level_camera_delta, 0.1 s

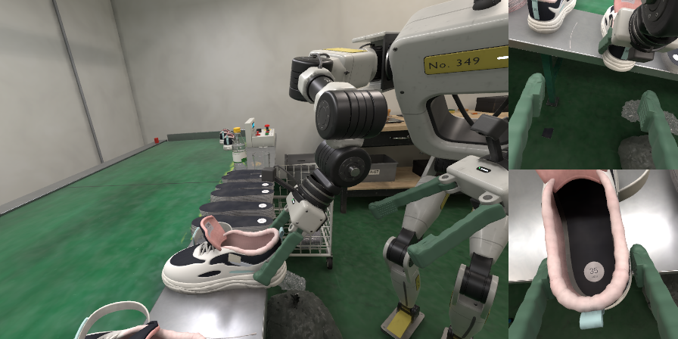R -7 327 398, -60 80 2, 3 0 100, 84. L 207 221 318, -86 50 4, 5 0 100, 108. Camera 363, -3 32 95, 100 8 0

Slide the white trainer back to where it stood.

R494500488500500500490 L500500500500500500500
